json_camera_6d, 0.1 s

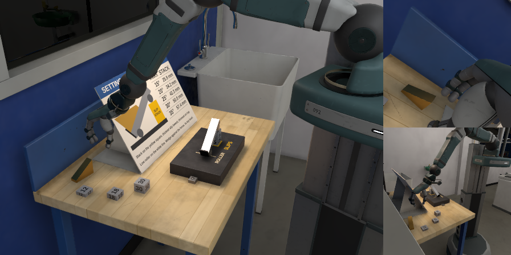R -282 44 1202, -7 90 43, -87 -27 42, 44, tips 15 18 124, 21 76 125, 4 77 125. Base. Camera 1596, 2 -89 -46
{"arm": {"position": [-0.282, 0.044, 1.202], "rotation": [-0.497, 0.346, -0.796, -0.865, -0.267, 0.425], "gripper": 0.044, "thumb": [0.015, 0.018, 0.124], "index": [0.021, 0.076, 0.125], "middle": [0.004, 0.077, 0.125]}, "base": [0.000, 0.000, 0.000]}

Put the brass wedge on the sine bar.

{"arm": {"position": [-0.324, 0.046, 1.216], "rotation": [-0.557, 0.269, -0.786, -0.825, -0.282, 0.489], "gripper": 0.044, "thumb": [0.015, 0.018, 0.124], "index": [0.021, 0.076, 0.125], "middle": [0.004, 0.077, 0.125]}, "base": [0.000, 0.000, 0.000]}
